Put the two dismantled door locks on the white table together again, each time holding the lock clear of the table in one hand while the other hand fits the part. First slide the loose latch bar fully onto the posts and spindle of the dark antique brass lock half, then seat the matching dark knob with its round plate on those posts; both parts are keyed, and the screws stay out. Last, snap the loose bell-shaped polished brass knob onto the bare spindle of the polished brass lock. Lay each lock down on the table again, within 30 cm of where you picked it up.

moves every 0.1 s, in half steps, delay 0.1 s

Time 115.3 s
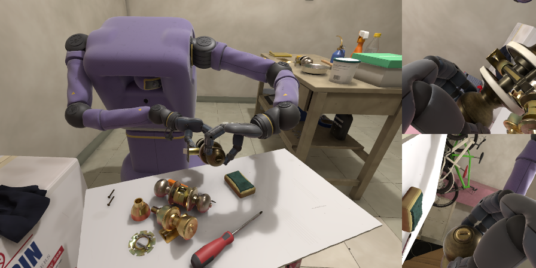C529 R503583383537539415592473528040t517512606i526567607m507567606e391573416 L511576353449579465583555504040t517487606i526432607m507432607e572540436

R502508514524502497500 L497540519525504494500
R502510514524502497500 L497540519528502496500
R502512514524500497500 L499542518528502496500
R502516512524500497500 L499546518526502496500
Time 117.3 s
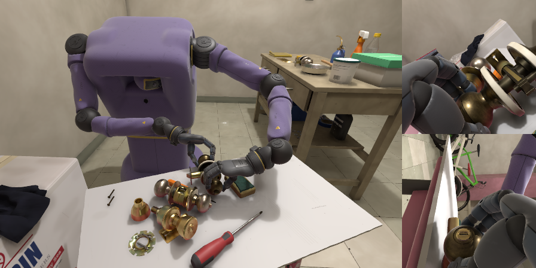C529 R504603389538559429591461517040t516512606i526567607m507567606e392582425 L512604358454588490586547518040t517487606i526432607m507432607e565549429

hold
hold
R499502494t503537489i500474491m500486497
Rt501513498i500491498m500495499
Rt500499500i500501500m500501500
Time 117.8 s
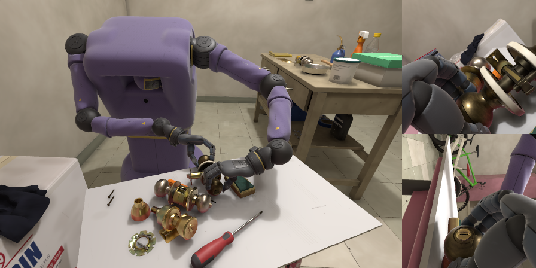C529 R504603389539559429591461517040t516512606i526567607m507567607e392582425 L512604358454588490586547519040t517487606i526432607m507432607e565549430

Rt500497500i500503500m500503500
Rt500496499i500505500m500505500
Rt500485499i500517500m500515500 L497502507
Ri500521499
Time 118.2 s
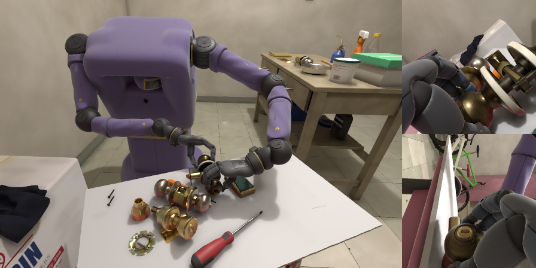C529 R504604388539559429591462517048t517508605i526571607m507571607e392582425 L511604358454588491586547518040t517487606i526432607m507432607e565549430

Rt500491500i500512500m500509500
Rt500499500i500502499
Ri500497500
hold
hold
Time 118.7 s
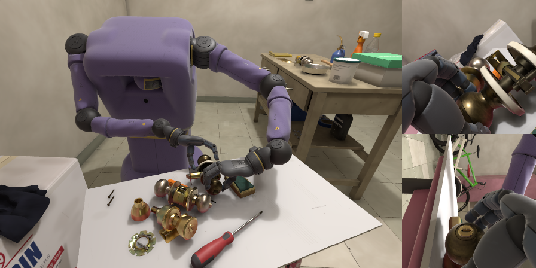C529 R504604388539559429591462518069t516498605i526582607m507582607e392582425 L511604358454588491586547518040t517487606i526432607m507432607e565549430

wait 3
R498498500
hold
hold
R500498502
hold
R498496502500500498500 Lt505464488i500526490m500515496
Lt501487498i500509498m500505499
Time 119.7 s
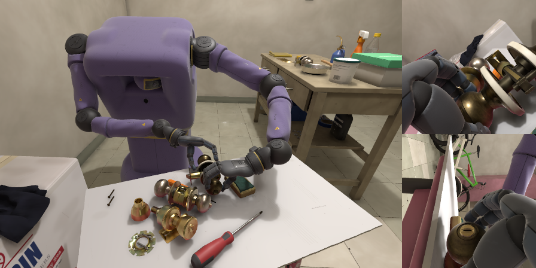C529 R504604388539559429591461518069t516498605i526582607m507582607e392582425 L511604358454588491586547518040t517487606i526432607m507432607e565549430

Lt500501500i500499500m500499500
Lt500503500i500497500m500497500
L499502504500500498500t500505500i500495500m500495500
Lt500516499i500485500m500485500
